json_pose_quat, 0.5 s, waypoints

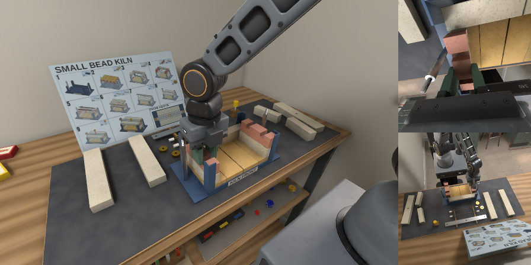R 387 178 115, 0 0 -100, 0 -100 0, 29. Base. Camera 109 361 410, 70 -43 -57, -53 -85 -1
{"arm": {"position": [0.387, 0.178, 0.115], "rotation": [0.000, 1.000, -0.002, 0.002], "gripper": 0.029}, "base": [0.000, 0.000, 0.000]}

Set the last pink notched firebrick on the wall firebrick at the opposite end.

{"arm": {"rotation": [0.001, 1.000, -0.006, 0.002], "gripper": 0.044}}
